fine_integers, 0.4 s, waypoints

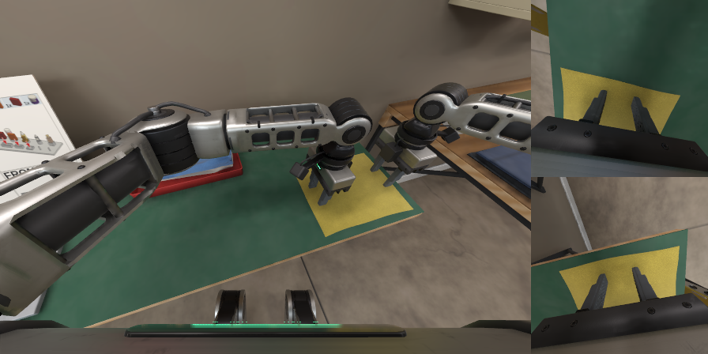R 426 -321 24, 0 0 -100, -96 -29 0, 44. L 369 -134 24, -1 0 -100, 96 29 -1, 44. Base. Head 0 52. Camera 115 0 412, 62 0 -79, 0 -100 0
42623,-32112,2404,25217,-18724,-44,4437,36935,-13428,2382,-18735,-25147,57,4420,0,0,0,-4,9066

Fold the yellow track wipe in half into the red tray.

42730,-32037,1230,25215,-18724,-46,4438,37119,-13376,1256,-18734,-25149,54,4420,-1,6,3,-8,9063
